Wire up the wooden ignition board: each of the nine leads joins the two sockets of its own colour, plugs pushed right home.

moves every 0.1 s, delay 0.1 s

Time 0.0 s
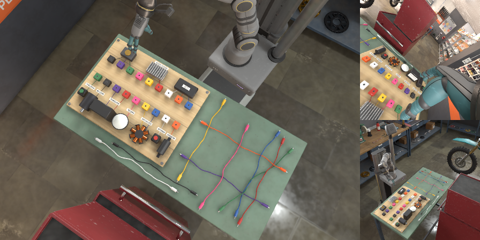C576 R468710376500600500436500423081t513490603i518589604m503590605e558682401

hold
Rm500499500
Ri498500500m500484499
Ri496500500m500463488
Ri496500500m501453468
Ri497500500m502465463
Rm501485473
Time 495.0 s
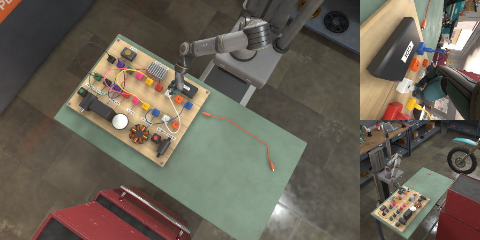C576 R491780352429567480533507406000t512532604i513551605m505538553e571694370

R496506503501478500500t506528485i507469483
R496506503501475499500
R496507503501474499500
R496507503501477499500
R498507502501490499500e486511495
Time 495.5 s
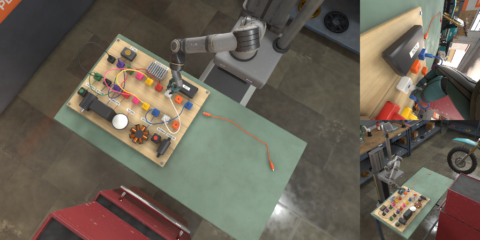C576 R490780352437567460559507419000t513533604i513551605m505538553e562698369

R499507501501505499500t504528485
R500507499501517500500
R500507499501523500500
R500507499501525500500
R500507499501524499500
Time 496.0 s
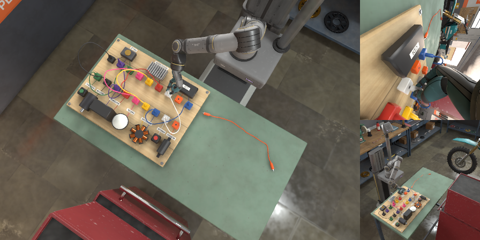C576 R490781352434567466551507414000t510533603i513551605m505538553e563698369

R499507500501511499500
R497507501501496500500
R496507503501483500500
R495507503502479500500
R496505502502483499500e480514494
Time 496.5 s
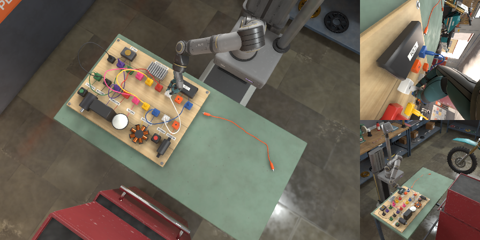C576 R490781352432566468547506412000t510533603i513551605m505538553e566696369

R497503501t505522490i505476489
R498501500t501508497i501491497
R498500500t500499500i500501500
Ri500501500
R498499500t500498500i500501500
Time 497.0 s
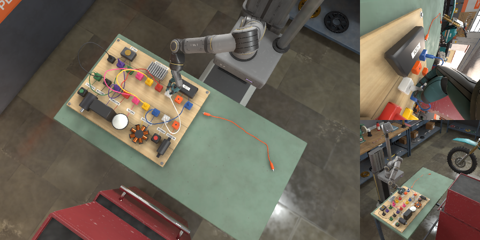C576 R490781352437567462557507418001t510531604i513553606m505538553e562699368

Rt500498500i500501500
Rt500493500i500504499m500500501
Rt501491500i500506499m500499504
Rt502493501
Ri500501500m500499506
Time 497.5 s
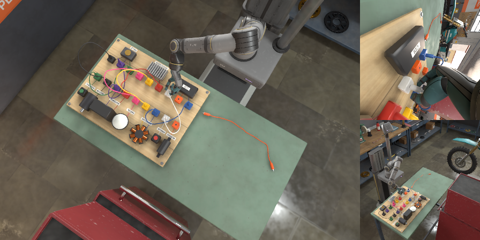C576 R490781352437568462557507418011t511524604i513558605m505537555e562699368

R501500500t501496500i500501500m500500505
R503496502t501497500m500500505
R507492504m500500502
R510487506m500500501
R513484508i500499500
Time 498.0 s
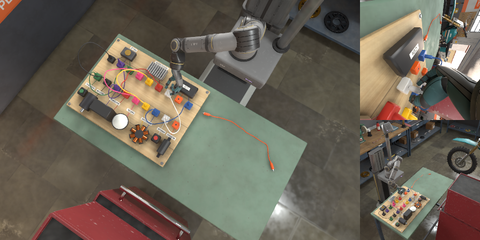C576 R491779353437567462557507418016t513519604i513560605m506536562e563698369

R516481510
R517480511
R514484509
R509490506
hold
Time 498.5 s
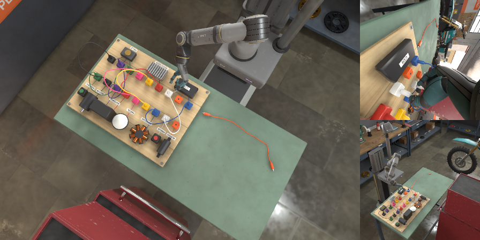C576 R497772356437567462557507418016t513519604i513560605m506536562e570691374

R501498501
hold
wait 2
R490509493t500501500i500499500
R482517487t501508499i501493499
R477523484t500502500i500499500
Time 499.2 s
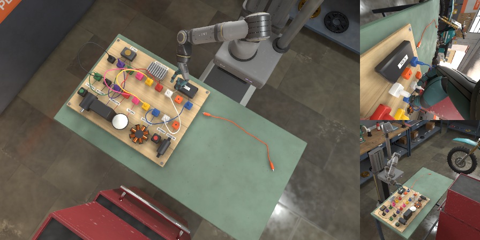C576 R497772356437567462557507418016t513519604i513559605m506536562e570690375

R479521486t500505499i500496499
R487514491t501514496i502486496m500500498
R493507495t500502500i500499500m500500501
Rt500506499i500495499m500500499e498505496
Rt499493502i498507502m500500501
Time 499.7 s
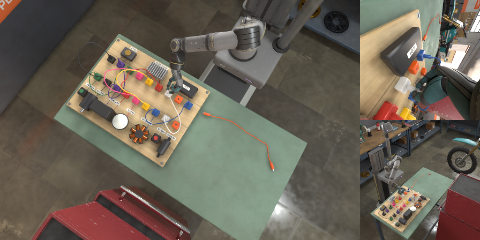C576 R491779352437568462557507418001t513530603i514550603m506536561e563697370

Rt499492502
Rt499491502i499507502
Rt500497501i500502501
Rt500505500i500497500
Rt501509500i501493500
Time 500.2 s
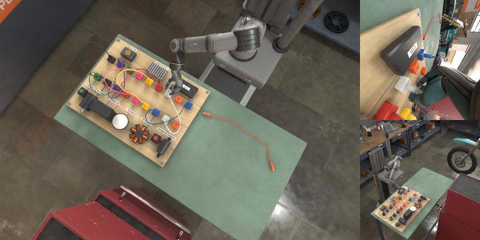C576 R490779352437568462557507418013t512521605i512558606m506536562e563698369

Ri501493499
Rt500507500i501494500
Rt500505499i500496500
Rt501513495i502488496m500500499
Rt502524489i504478489m500500498
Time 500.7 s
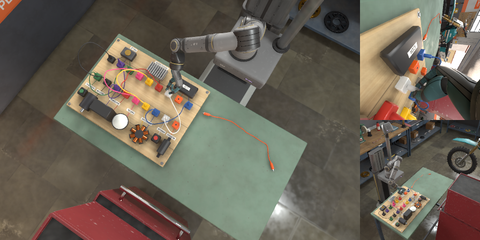C576 R490779352437568462557507418002t513529606i513551606m506536562e563697369

Rt504531483i506470482m500500497
hold
R500501501t504530484m500500497
R500503501
R499504501m500500497
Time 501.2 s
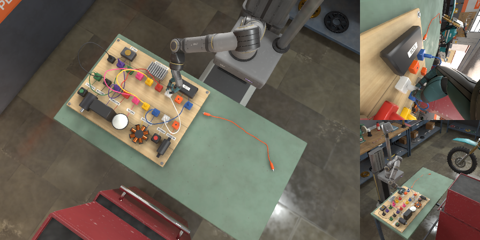C576 R490779352437568462557507418000t513531604i514550605m506536559e563698369

R499505501500501500500
R499505500500507500500
R500506499500515500500m500500498
R500506498500521500500
R500506499501522500500
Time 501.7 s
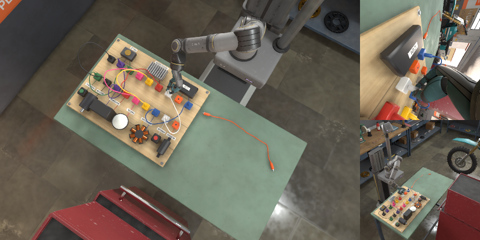C576 R490780352435567465553507415000t511532604i513550605m506536555e564697369

R499506500501510500500i506470484m500501498
R498506501501496499500
R497506503501484499500e480513493
R497507503501478499500
R497507503501475500500
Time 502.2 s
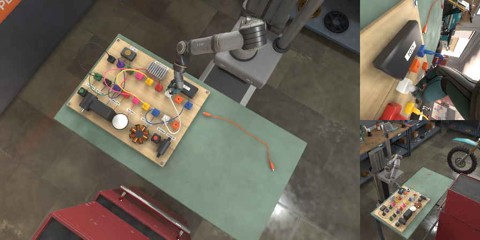C576 R491780352432567471545506411000t511532604i513550605m506537553e566696370

R497507503501477500500
R498507501501489500500
R499508499501504499500
R500508498501517499500
R500508497502522499500
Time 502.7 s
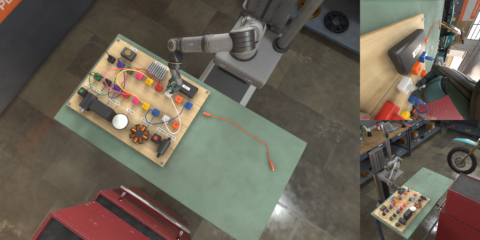C576 R490780352439566456563506422000t511533604i513551606m506537553e559699369

R500506497502517499500
R500503498t505523490i504476489
R499502498t502508497i501491497
R499501499501502500500t501500500i500501500
R499500499t501500500i499502500
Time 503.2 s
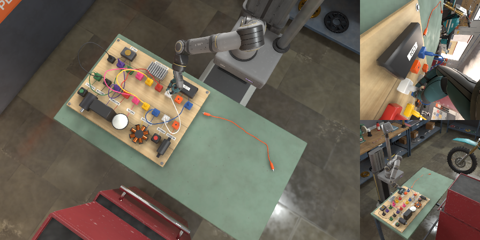C576 R491781352433567469546506412000t509531604i514550605m506537553e566696370

Rt501500500i500502500
Rt501499500i500502500
Rt502494500i500505500m500500502
Rt503490500i500506500m500498503
Rt503492500i500503500m500499506
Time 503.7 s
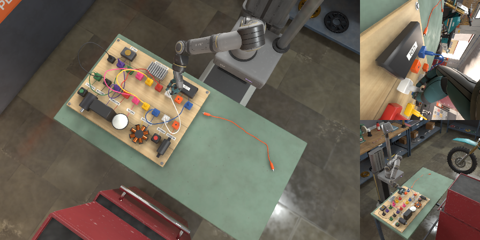C576 R491781352432567471545507411005t510528604i513555606m506537553e566695370

R499500500t502496500m500499506
R500499500t501498500i500501500m499500505
R503496502t500498500m500500502
R507492503m500500502e509494504
R511487505
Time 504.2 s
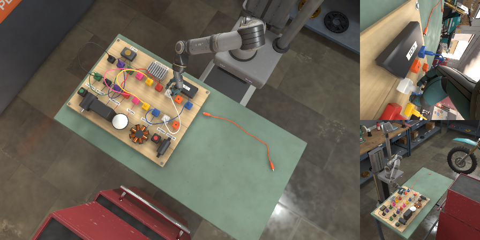C576 R491780352432567471545507411015t513520604i513559606m505536560e567695370

R514484506m500501501
R517481508m500501501
R518480509
R515484507
R510490505
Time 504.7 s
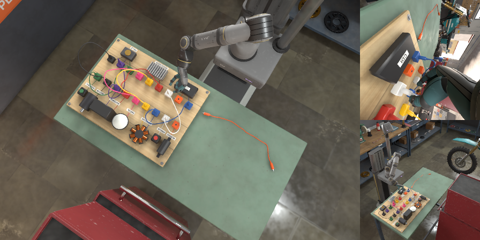C576 R496774354432567471545507411016t512519604i513559606m506536562e573689376

R504495502
hold
hold
hold
hold
R504483502e514494511
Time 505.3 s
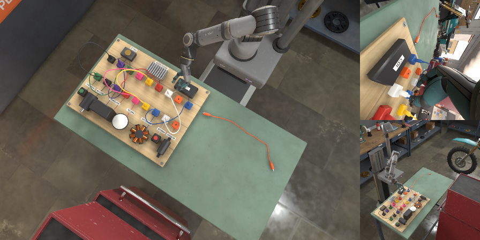C576 R499771355432567471545507411016t512519604i513559606m506537562e577687379

R508467504e528491516
R512453506e540494512
R513448506
R513447506
R513448505
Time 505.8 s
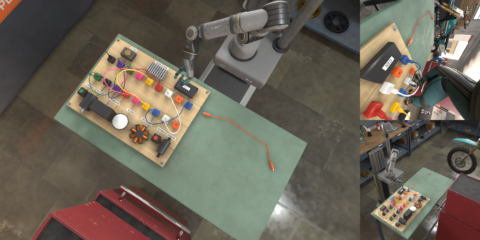C576 R502760357432567471546507411016t512519604i513559606m506537562e587685382

R510461504
hold
hold
hold
hold
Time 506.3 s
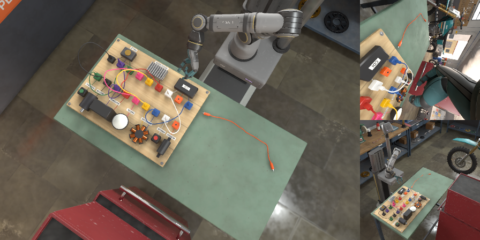C576 R506746358432567471545507411016t512519604i513559606m506537562e597689378

hold
B500504500
B500515500
B500531500
B500546501
B500556501
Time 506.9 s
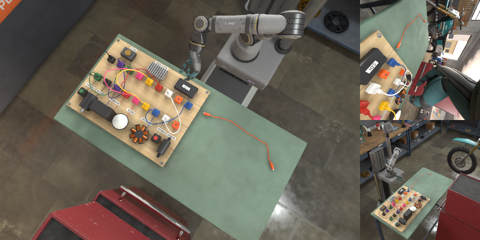C576 R510746356432567470546507411016t512519604i513559606m506537562e602689375

B500559501
B500557500
B500549500
B500536500
B500520500
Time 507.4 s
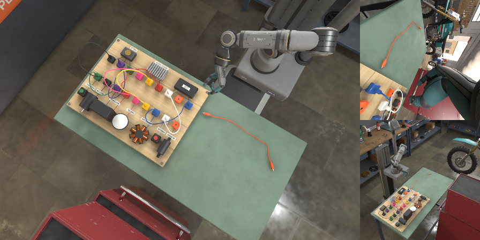C576 R535746339432567470546507411016t512519604i513559606m506537562e625689359

hold
R497500501
hold
hold
hold
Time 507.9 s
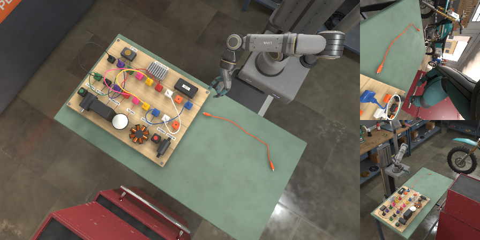C576 R538746337432567470546507411016t512519604i513559606m506537562e629689357

hold
hold
R498500498
R496499493499502500500
R491497483497506500500e501500501
R486494470494510499500e502499503
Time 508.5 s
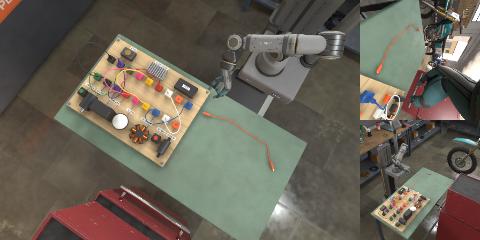C576 R538746337432567471545507411016t512519604i513559606m506537562e629689357

R482491454490515497500e503498505
R483488440486520495500e504498506
R488484425481524491500e505498506
R497482415475528486500e507498507
R511483407470531479500e507497508
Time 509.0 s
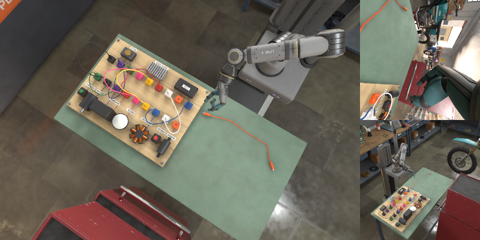C576 R532742319429567476526493404016t512519604i513559606m506537562e630688358

R529485405466533472500e507497510
R549490407465533464500e508497510
R568497414466533457500e508497511
R586506425470533451500
R600513439475531448500
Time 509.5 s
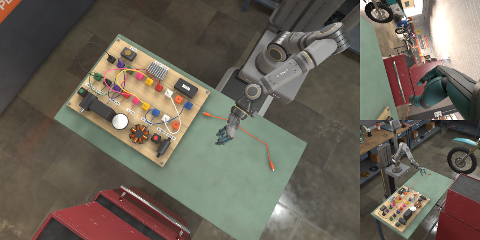C576 R542737283446579472474453416016t512519604i513559606m506537562e633687362

R610518455482529448500
R613520470489526450500
R609520484495522454500e503497510
R598518495499518461500e500497510
R580514502502513469500e499497508
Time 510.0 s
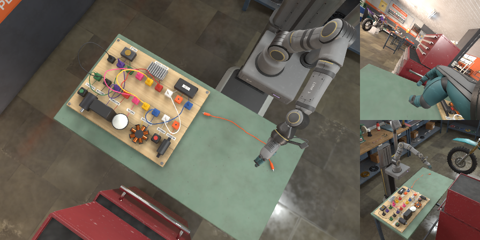C576 R585744263492592462418472450016t512519604i513559606m506537562e637686366

R558509505503509478500e499498506
R534505505503505487500
R516502503
hold
R500500500500500499500
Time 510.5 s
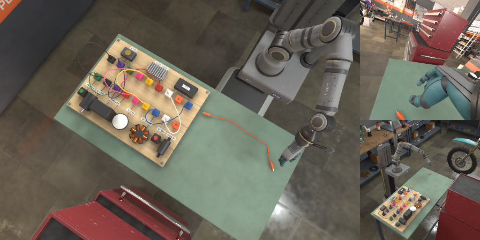C576 R609748263515592463408499461016t512519604i513559606m506537562e637686368

hold
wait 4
R498499501
hold
hold
hold
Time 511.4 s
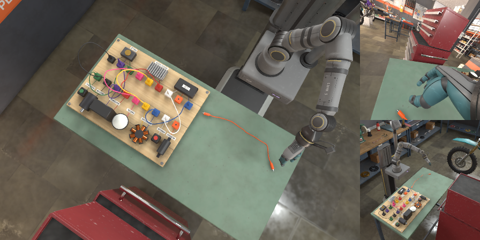C576 R609748263515591463408500461016t512519604i513559606m506537562e636685368

hold
R499516500
R499531500
R498540500
R498539500
R498532500
